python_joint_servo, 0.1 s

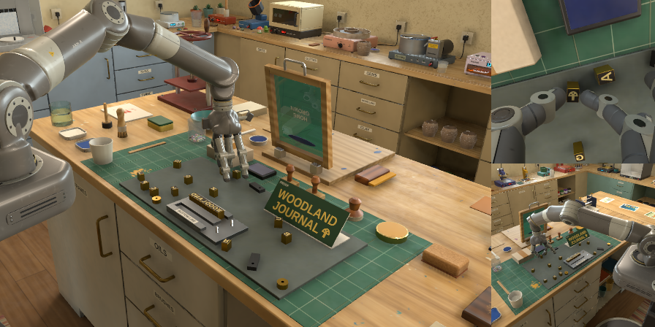R joints -23 72 -40 62 22 71 83, 755 33 48, -3 -4 -100, -49 -87 5, 17, tips 0 -21 175, 30 94 176, 0 19 177, -30 98 175. Torso joints 878. Base. Camera -332 -832 693, 74 53 -42, 59 -81 2
arm.servo_j([-0.404, 1.249, -0.690, 1.091, 0.375, 1.243, 1.457])
arm.gripper.move(0.017)
arm.move_thumb(0.000, -0.021, 0.175)
arm.move_index(0.030, 0.094, 0.176)
arm.move_middle(0.000, 0.019, 0.177)
arm.move_ring(-0.030, 0.098, 0.175)
torso.move(0.878)
base.move(0.000, 0.000, 0.000)

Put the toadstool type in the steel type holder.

arm.servo_j([-0.403, 1.219, -0.682, 1.100, 0.346, 1.254, 1.392])
arm.gripper.move(0.019)
arm.move_thumb(0.000, -0.023, 0.176)
arm.move_index(0.030, 0.106, 0.170)
arm.move_middle(0.000, 0.020, 0.178)
arm.move_ring(-0.030, 0.108, 0.169)
